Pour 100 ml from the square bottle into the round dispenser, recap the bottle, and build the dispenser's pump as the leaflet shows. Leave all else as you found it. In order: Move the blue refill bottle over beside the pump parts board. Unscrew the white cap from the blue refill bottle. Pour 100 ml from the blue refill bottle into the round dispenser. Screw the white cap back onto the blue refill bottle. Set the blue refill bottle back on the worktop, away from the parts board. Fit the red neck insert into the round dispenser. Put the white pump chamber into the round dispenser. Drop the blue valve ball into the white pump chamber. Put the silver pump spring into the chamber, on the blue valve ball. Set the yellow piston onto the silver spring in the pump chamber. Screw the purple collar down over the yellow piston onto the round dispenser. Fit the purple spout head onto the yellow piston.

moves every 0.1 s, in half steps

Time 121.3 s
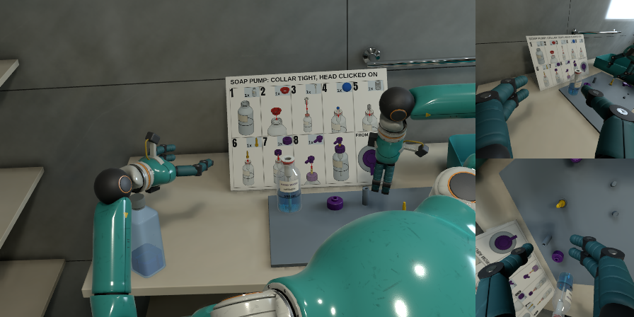C528 R571709609497594533467530411056t500457646i512532647m488530647e648657573 L462679592554522581583502444083t500551645i512450647m488451646e434720492

R558516481506500501500t500512500i500488500m500489500 L593548534509492493500e553556511
R539510487t500512500i500494500m500494500 L592552528508492495500e560556507
R519506494500500498500t500513500i500495500m500496500 L592556524506494495500e564556505
Rt500510500i500498500m500499500 L592554522506494495500e568552506
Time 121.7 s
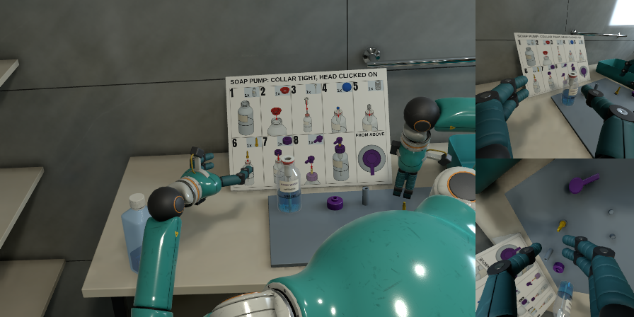C528 R582712605496593537467534412029t500473646i512520647m488519647e656662563 L485691599550513585586501449083t500551645i512450647m488451646e447732494

Rt500503499i500495499m500496499 L591552518504494496500e568548504
Rt500504500i500499500m500499500 L583544513504496496500e566540504
Rt500503499i500498499m500498499 L565532510
Rt500506499i500497499m500498499 L546522506502498500500
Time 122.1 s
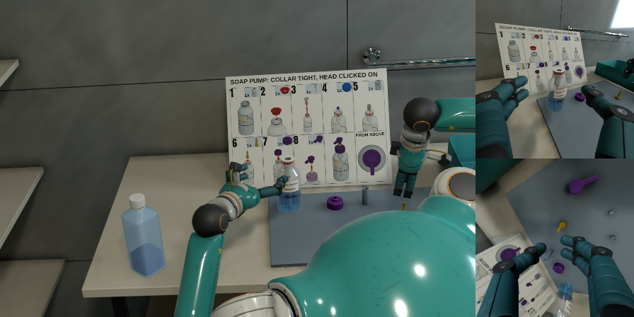C528 R582712605497593537467534412020t500479646i512517647m488516646e656662563 L503700603548509587588500452083t500551645i512450647m488451646e460741495

Rt500502500i500501500m500501500 L522510502
hold
hold
hold
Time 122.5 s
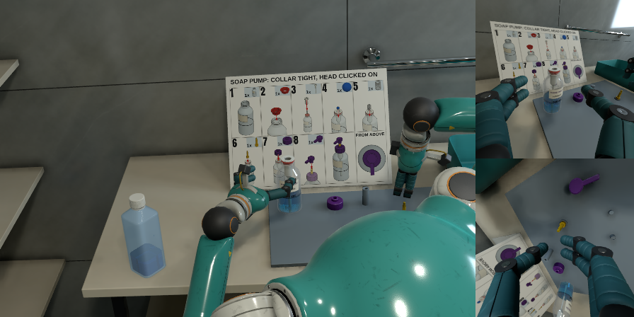C528 R582712605497593537467534412019t500481645i512517646m488517646e656661563 L506702603547509588588500453083t500551645i512450647m488451646e463742495

hold
R500508504492500499500 L500500500
R499518510484500499500
R499522514476500498500
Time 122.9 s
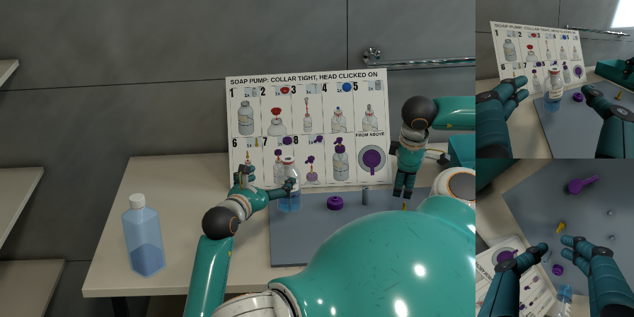C528 R582714606497595531467529410019t500481646i512517647m488517646e655661565 L506702603547509588588501453083t500551645i512450647m488451646e462742495

R499522514470500497500
R497522514466500495500
R497522512468500495500
R499524508474500498500
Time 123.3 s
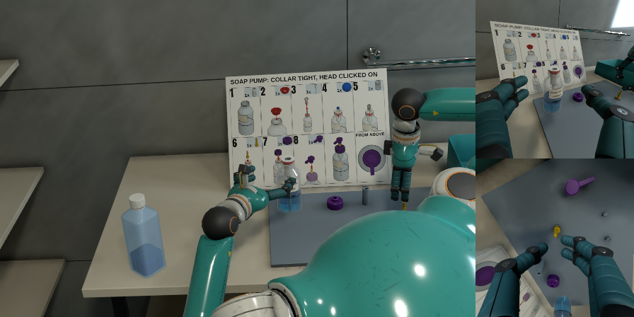C528 R582719608500600508468508406019t500481646i512517647m488517646e649658572 L506702603547509588588501453083t500551645i512450647m488451646e463742495

R502524504482500498500
R500528502
R500530500498500500500
R500530500
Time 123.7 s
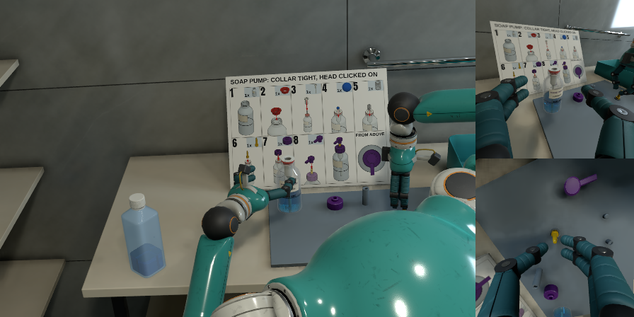C528 R582725608500600500467500405019t500481646i512517647m488517646e647657574 L506702603547509588588500453083t500551645i512450647m488451646e463742495

R500528500
R500516500
hold
R500500500
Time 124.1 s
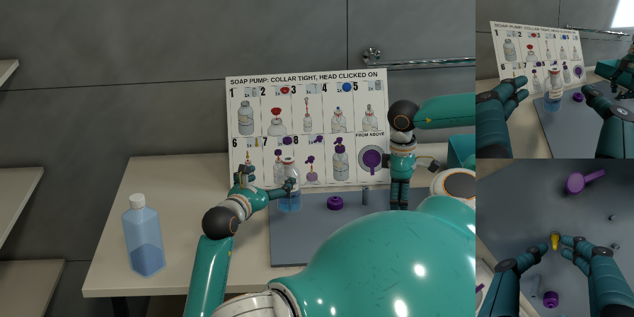C528 R582729609500600500468500405019t500481646i512517647m488517646e646657575 L506702603547509588588501453083t500551645i512450647m488451646e462742495

hold
Rt500504500i500496500m500496500
Rt500505500i500495500
Rt500505500i500495500m500495500
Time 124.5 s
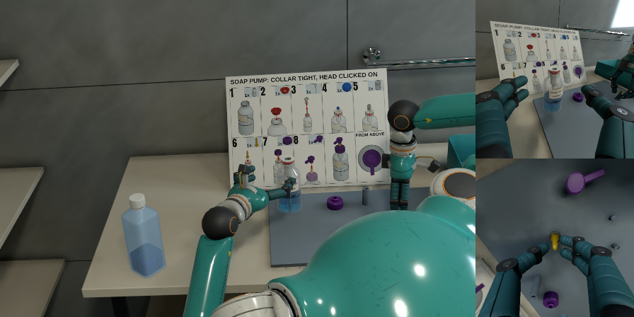C528 R582729609500600500468500405014t500484646i512515647m488515646e646657575 L506702603547509588588501453083t500551645i512450647m488451646e462742495

Rt500505500i500495500m500495500
Rt500505500i500495500m500495500
Rt500505500i500495500m500495500
Rt500505500i500495500m500495500
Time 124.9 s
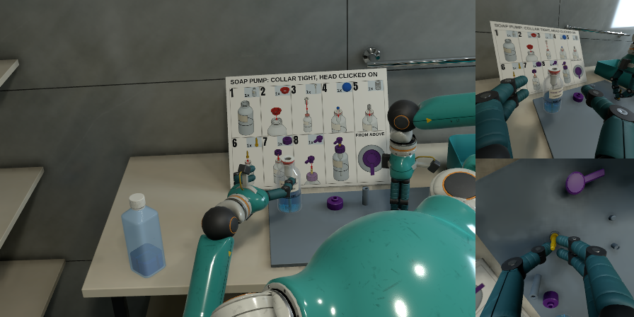C528 R582729609500600500468500405003t500489646i512510647m488509647e646657575 L506702603547509588588501453083t500551645i512450647m488451646e462742495

Rt500501500i500499500m500495500
Rt500503499i500497499m500499500
Rt500507497i500493497m500497498
Rt500511494i500490495m500494496
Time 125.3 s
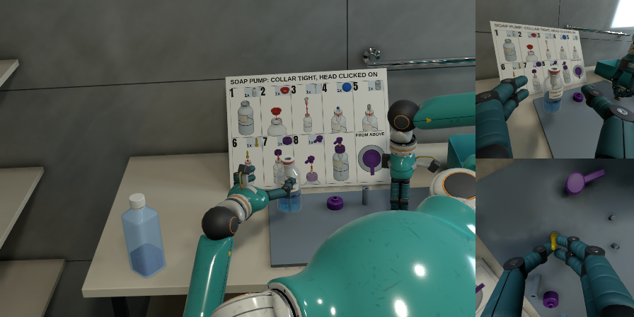C528 R582729609500600500467500405000t500491646i512509647m488506646e646657575 L506702603547509588588501453083t500551645i512450647m488451646e462742495

Rt500511494i500489495
Rt500510495i500488495m500495498
Rt500509496
hold
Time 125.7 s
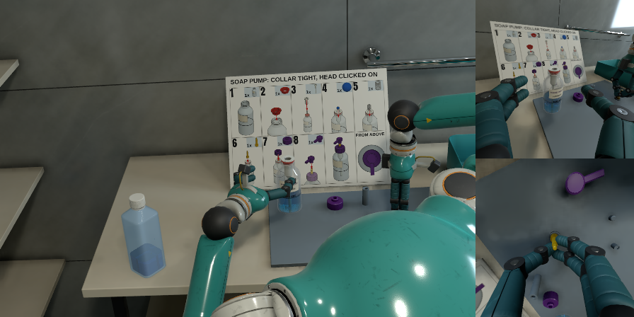C528 R582729608500600500467500405000t500494644i512509647m488502644e647657575 L506702603547509588588501453083t500551645i512450647m488451646e462742495

hold
R500478500
R500456500
R496442502
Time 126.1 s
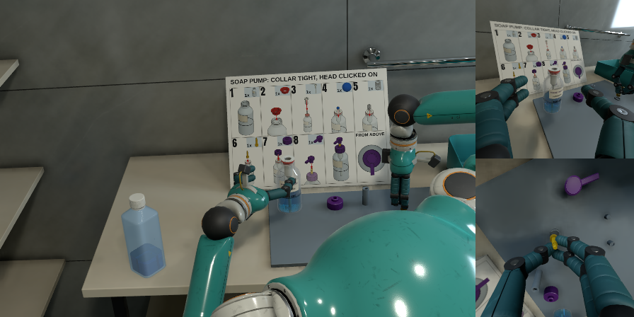C528 R582724608500600500468500405000t500493644i512509647m488502644e647657574 L506702603547509588588501453083t500551645i512450647m488451646e462742495

R486438505
R459438513
R432442520
R413450527
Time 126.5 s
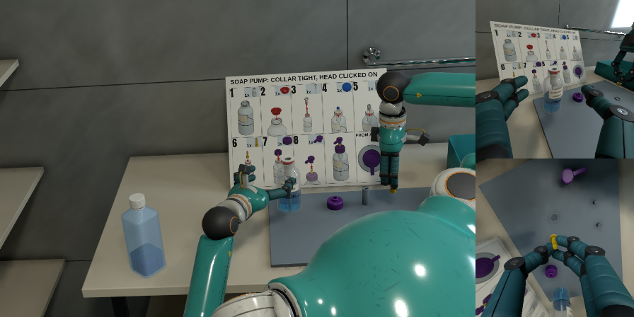C528 R573711611500600500468500405000t500493644i512509647m488502644e641654580 L506702603547509588588501453083t500551645i512450647m488451646e463742495

R407456528e413462553
R403460528e410458545
R403460528
R403464528
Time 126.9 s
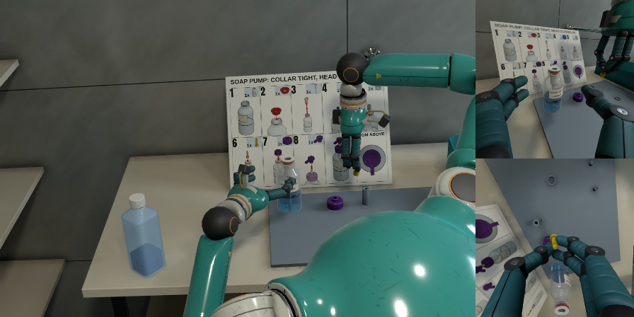C528 R552702617500600499468499405000t500493644i512509647m488502644e621646590 L506702603547509588588500453083t500551645i512450647m488451646e463742495

R403464528
R401466528
R403466528t500508496i500487494
R409466526
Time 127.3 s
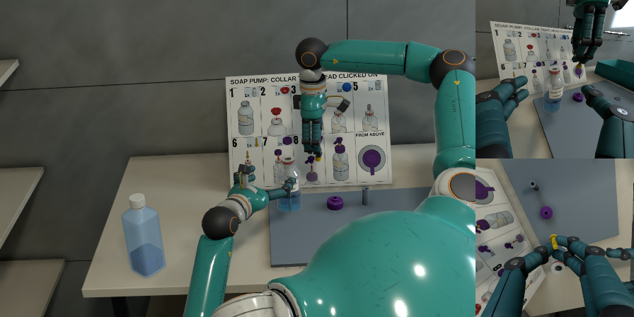C528 R531694624500600499468499405000t500493644i512509647m488502644e599641595 L506702603547509588588501453083t500551645i512450647m488451646e463742495

R416466525
R434472519
R457480512
R479490506
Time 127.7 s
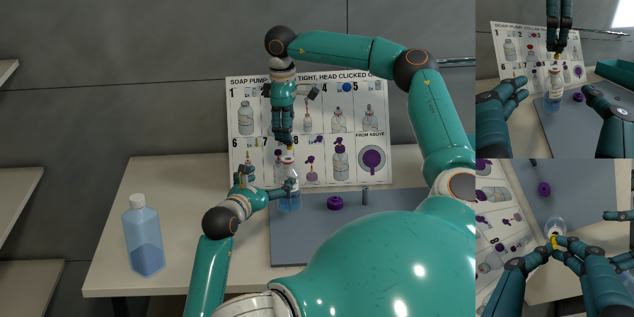C528 R516687628500600499468499405000t500493644i512509647m488502644e582640595 L506702603547509588588500453083t500551645i512450647m488451646e462742495

hold
R500500502
hold
R500502500500500498500
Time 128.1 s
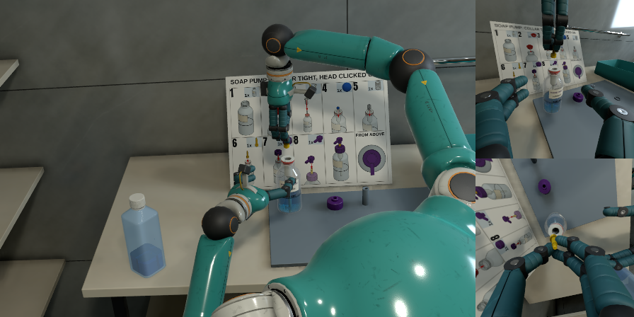C528 R515687628500600500468500405000t500493644i512509647m488502644e581640595 L506702603547509588588501453083t500551645i512450647m488451646e462742495

R500510500497500492500
R500520500491500487500e466504499
R498526500487500483500
R498526500487500483500
